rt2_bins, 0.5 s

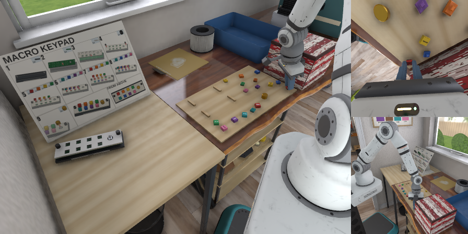R 174 -482 33, -22 -16 -96, 57 -82 1, 14. Base. Camera 202 366 577, 37 -61 -70, -87 -49 -4

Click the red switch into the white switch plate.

0 164 169 156 127 128 74 255 128 128 128
